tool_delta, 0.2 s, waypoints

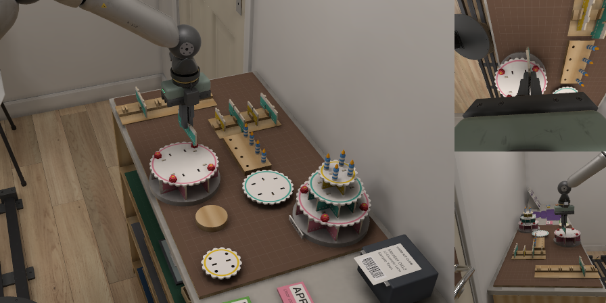R -92 858 1209, 0 100 0, 90 0 43, 3. Base. Camera 1004, 1 62 79, 100 -1 0

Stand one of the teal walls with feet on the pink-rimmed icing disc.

R458489504500500499497 B500500500
